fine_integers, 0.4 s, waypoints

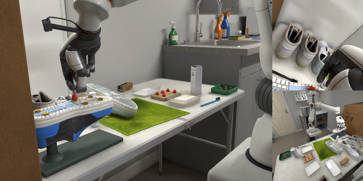R 551 321 877, 3 -2 -100, 96 -28 4, 8, tips 24 45 155, 25 88 156, 9 61 105, -14 57 94, -30 55 85. Base. Camera -112 767 1072, 66 -71 -24, -74 -67 -3
55117,32105,87660,24923,18601,266,818,2441,4543,15467,2484,8833,15642,856,6148,10492,-1372,5663,9401,-3036,5524,8471,0,0,0

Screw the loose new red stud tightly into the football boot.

55138,32095,88676,24917,18610,253,797,2453,4557,15466,2475,8759,15612,832,6203,10537,-1379,5660,9416,-2968,5532,8422,4,-4,3
